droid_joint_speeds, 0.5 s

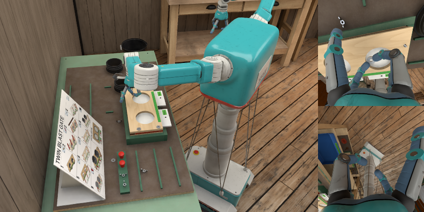R joints 26 107 -19 134 -74 82 51, 288 -399 213, 0 0 -100, -99 11 0, 27, tips 0 -20 111, 96 0 108, 0 21 111, -95 0 110. L joints 82 83 -91 114 -85 71 33, 405 367 129, -1 0 -100, 97 -23 -1, 13, tips 0 14 111, 80 0 120, 0 -13 111, -80 0 120. Torso joints 484. Base. Camera -357 1322 1135, 40 -63 -67, -84 -55 2

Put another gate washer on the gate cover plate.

[0.00, 0.00, 0.00, 0.00, 0.00, 0.00, 0.00, 0.78, 0.000, 0.000, 0.000, 0.000, 0.000, 0.000, 0.000, 0.000, 0.000, 0.000, 0.000, 0.000, 0.01, -0.51, 0.04, -0.38, -0.03, 0.04, -0.11, 1.00, 0.000, 0.000, 0.000, 0.000, 0.000, 0.000, 0.000, 0.000, 0.000, 0.000, 0.000, 0.000, 0.000, 0.000, 0.000, 0.000]
